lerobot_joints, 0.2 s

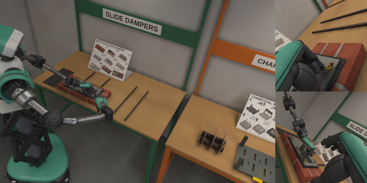R joints 48 54 -42 58 -39 95 85, 474 -301 239, -1 65 -76, 0 76 65, 96, tips 15 -8 124, 21 102 125, 4 103 125, -13 103 121, -27 98 105. L joints 41 28 -71 95 -5 -53 74, 529 2 72, 31 -14 -94, -94 13 -32, 0, tips 21 -44 80, 19 -40 121, 6 -44 74, -10 -40 66, -22 -39 60. Torso joints 348. Base. Camera 121 -1430 1397, 39 64 -66, 89 -46 8
{"right_j1.pos": 48.2, "right_j2.pos": 54.1, "right_j3.pos": -41.7, "right_j4.pos": 57.7, "right_j5.pos": -38.7, "right_j6.pos": 95.3, "right_j7.pos": 84.7, "right_grip.pos": 100, "right_thumb_x.pos": 15.2, "right_thumb_y.pos": -8.1, "right_thumb_z.pos": 124.2, "right_index_x.pos": 20.8, "right_index_y.pos": 102.3, "right_index_z.pos": 125.3, "right_middle_x.pos": 4.4, "right_middle_y.pos": 102.9, "right_middle_z.pos": 125.2, "right_ring_x.pos": -12.5, "right_ring_y.pos": 103.0, "right_ring_z.pos": 121.2, "right_little_x.pos": -27.2, "right_little_y.pos": 98.3, "right_little_z.pos": 105.4, "left_j1.pos": 41.4, "left_j2.pos": 27.9, "left_j3.pos": -71.4, "left_j4.pos": 94.9, "left_j5.pos": -4.6, "left_j6.pos": -53.3, "left_j7.pos": 74.3, "left_grip.pos": 0, "left_thumb_x.pos": 21.2, "left_thumb_y.pos": -44.1, "left_thumb_z.pos": 80.4, "left_index_x.pos": 18.8, "left_index_y.pos": -39.8, "left_index_z.pos": 120.8, "left_middle_x.pos": 5.9, "left_middle_y.pos": -43.8, "left_middle_z.pos": 74.3, "left_ring_x.pos": -9.8, "left_ring_y.pos": -39.9, "left_ring_z.pos": 66.5, "left_little_x.pos": -22.2, "left_little_y.pos": -38.8, "left_little_z.pos": 60.0, "t1.pos": 348.5, "forward.pos": 0.0, "left.pos": 0.0, "turn_left.pos": 0.0}

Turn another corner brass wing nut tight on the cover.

{"right_j1.pos": 48.3, "right_j2.pos": 53.9, "right_j3.pos": -41.8, "right_j4.pos": 57.2, "right_j5.pos": -38.8, "right_j6.pos": 95.6, "right_j7.pos": 84.6, "right_grip.pos": 100, "right_thumb_x.pos": 15.2, "right_thumb_y.pos": -8.2, "right_thumb_z.pos": 124.1, "right_index_x.pos": 20.8, "right_index_y.pos": 102.3, "right_index_z.pos": 125.3, "right_middle_x.pos": 4.4, "right_middle_y.pos": 103.5, "right_middle_z.pos": 125.2, "right_ring_x.pos": -12.5, "right_ring_y.pos": 103.7, "right_ring_z.pos": 122.0, "right_little_x.pos": -28.0, "right_little_y.pos": 101.5, "right_little_z.pos": 103.3, "left_j1.pos": 42.3, "left_j2.pos": 26.3, "left_j3.pos": -71.1, "left_j4.pos": 92.1, "left_j5.pos": -3.9, "left_j6.pos": -52.5, "left_j7.pos": 73.5, "left_grip.pos": 0, "left_thumb_x.pos": 21.2, "left_thumb_y.pos": -44.6, "left_thumb_z.pos": 80.4, "left_index_x.pos": 18.0, "left_index_y.pos": -44.9, "left_index_z.pos": 123.0, "left_middle_x.pos": 5.9, "left_middle_y.pos": -43.9, "left_middle_z.pos": 74.2, "left_ring_x.pos": -9.7, "left_ring_y.pos": -39.8, "left_ring_z.pos": 66.6, "left_little_x.pos": -22.2, "left_little_y.pos": -38.8, "left_little_z.pos": 60.0, "t1.pos": 348.4, "forward.pos": 0.0, "left.pos": 0.1, "turn_left.pos": 0.0}
